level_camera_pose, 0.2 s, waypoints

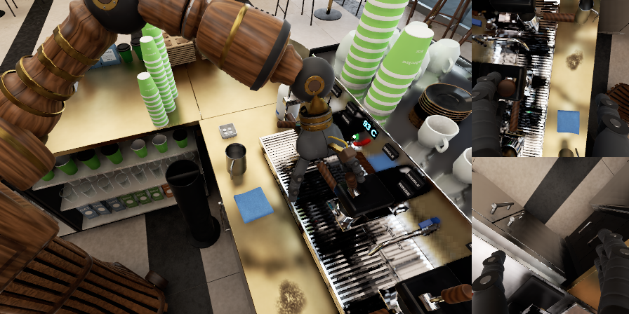R -143 658 -378, 0 100 0, 47 0 88, 126, tips 0 -75 145, 23 74 147, 0 74 147, -23 74 147. L 180 474 289, 24 90 -36, -94 11 -33, 126, tips 0 76 145, 23 -75 146, 0 -77 145, -23 -74 146. Camera 1773, -2 79 61, 100 3 0
R464664155500600500547500588126t500500500i500500500m500500500r500500500 L545618322524590464406511467126t500500500i500500500m500500500r500500500

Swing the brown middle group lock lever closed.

R464665155500600500547500588126 L539623319523590464407510465121i500501500m500504501r500501501
